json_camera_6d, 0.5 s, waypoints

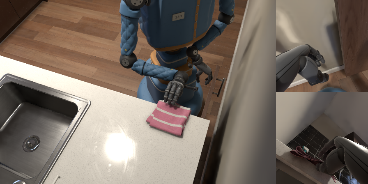R 153 50 1030, -38 85 -36, -14 -44 -89, 18, tips 17 28 124, 25 64 124, 6 61 125, -14 60 121. L 417 -69 1495, -3 73 68, -97 -20 17, 33, tips 17 -22 124, 26 -71 125, 6 -71 125, -15 -72 121. Camera 1817, -8 -56 -82
{"right": {"position": [0.153, 0.050, 1.030], "rotation": [0.915, 0.284, -0.286, -0.141, -0.439, -0.887], "gripper": 0.018, "thumb": [0.017, 0.028, 0.124], "index": [0.025, 0.064, 0.124], "middle": [0.006, 0.061, 0.125], "ring": [-0.014, 0.060, 0.121]}, "left": {"position": [0.417, -0.069, 1.495], "rotation": [-0.258, 0.653, -0.712, -0.966, -0.196, 0.171], "gripper": 0.033, "thumb": [0.017, -0.022, 0.124], "index": [0.026, -0.071, 0.125], "middle": [0.006, -0.071, 0.125], "ring": [-0.015, -0.072, 0.121]}}

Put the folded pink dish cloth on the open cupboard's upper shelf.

{"right": {"position": [0.154, 0.052, 1.036], "rotation": [0.915, 0.285, -0.286, -0.140, -0.439, -0.887], "gripper": 0.001, "thumb": [0.017, 0.038, 0.124], "index": [0.025, 0.056, 0.124], "middle": [0.006, 0.051, 0.125], "ring": [-0.013, 0.050, 0.121]}, "left": {"position": [0.417, -0.069, 1.495], "rotation": [-0.259, 0.653, -0.712, -0.966, -0.196, 0.171], "gripper": 0.033, "thumb": [0.017, -0.022, 0.124], "index": [0.026, -0.072, 0.125], "middle": [0.006, -0.071, 0.125], "ring": [-0.015, -0.071, 0.121]}}
